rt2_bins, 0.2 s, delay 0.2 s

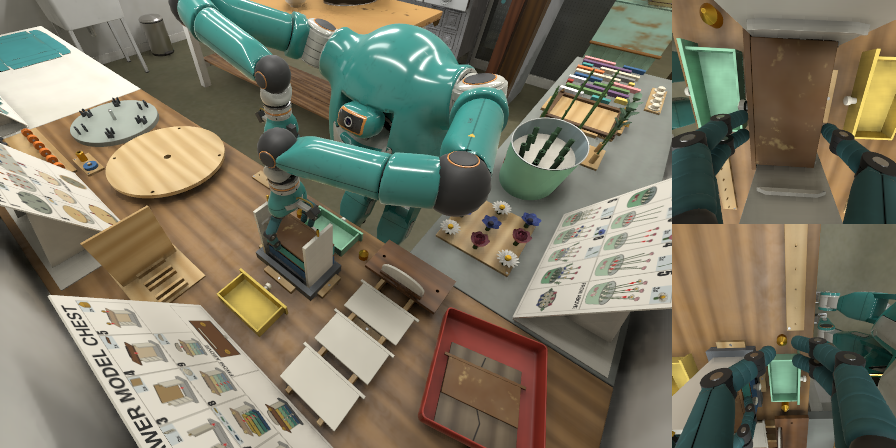R 324 -93 151, 0 1 -100, -100 -3 0, 17, tips 0 -18 146, 12 16 147, -12 17 146. L 441 47 106, -3 0 -100, 100 1 -3, 80, tips 0 50 145, 12 -47 147, -12 -46 146. Base. Camera 728 418 668, -50 -42 -76, -66 75 1

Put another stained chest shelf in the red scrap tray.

0 128 128 128 128 128 128 220 128 128 128 128 128 128 128 128 128 128 128 129 128 128 128 134 128 124 128 128 132 128 128 132 128 128 128 128
